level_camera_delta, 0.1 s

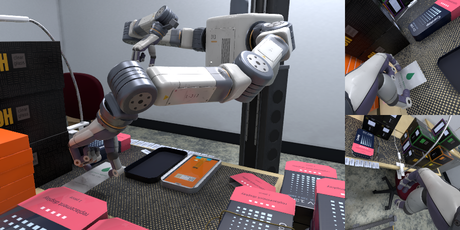R -109 112 1112, 0 100 0, -89 0 -46, 24, tips 15 27 124, 24 66 125, 6 66 125, -10 40 66, -21 39 60. L -157 273 550, -1 100 0, 88 1 -47, 34, tips 15 -13 111, 15 -80 113, 6 -45 62, -10 -43 56, -22 -41 51. Base. Camera 1026, 0 26 97, 100 1 0

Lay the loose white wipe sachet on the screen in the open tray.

R500500500500500500501t500500500i500500500m500500500r500500500l500500500 L503500501500500500485t500495499i500505499m500500500r500500500l500500500 B500500500
